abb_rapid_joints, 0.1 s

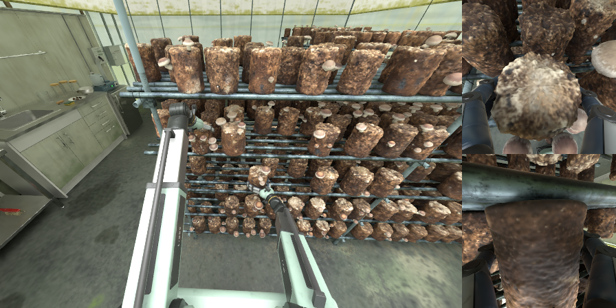R joints 9 59 128 -60 39 -41, 735 -145 909, 90 41 -14, -41 91 0, 120, tips 0 -70 145, 12 67 147, -12 67 147. L joints 5 115 156 9 -71 78, 743 188 1290, 70 -10 -71, -14 -99 0, 108, tips 0 62 145, 12 -62 146, -12 -64 146. Torso joints 715. Camera 47 3 1697, 78 3 -63, 4 -100 0
T_ROB_R: MoveAbsJ [9.2,59.0,127.9,-60.3,38.9,-41.1], vmax, fine, tool0;
T_ROB_R: g_MoveTo 120.0;
T_ROB_R: Set_thumb [0.0,-70.4,145.1];
T_ROB_R: Set_index [11.5,66.8,146.7];
T_ROB_R: Set_middle [-11.5,66.6,146.8];
T_ROB_L: MoveAbsJ [4.5,114.6,155.8,9.3,-70.6,77.9], vmax, fine, tool0;
T_ROB_L: g_MoveTo 107.7;
T_ROB_L: Set_thumb [0.0,61.6,145.4];
T_ROB_L: Set_index [11.5,-62.4,146.5];
T_ROB_L: Set_middle [-11.5,-63.9,146.2];
Set_torso [715.0];

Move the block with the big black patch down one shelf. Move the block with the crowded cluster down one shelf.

T_ROB_R: MoveAbsJ [9.1,58.9,127.1,-60.2,38.8,-41.2], vmax, fine, tool0;
T_ROB_R: g_MoveTo 101.3;
T_ROB_R: Set_thumb [0.0,-37.0,150.2];
T_ROB_R: Set_index [11.5,42.6,151.3];
T_ROB_R: Set_middle [-11.5,42.9,151.4];
T_ROB_L: MoveAbsJ [4.6,114.6,156.1,9.3,-70.6,77.8], vmax, fine, tool0;
T_ROB_L: g_MoveTo 92.9;
T_ROB_L: Set_thumb [0.0,57.4,146.9];
T_ROB_L: Set_index [11.5,-57.8,146.7];
T_ROB_L: Set_middle [-11.5,-60.0,146.5];
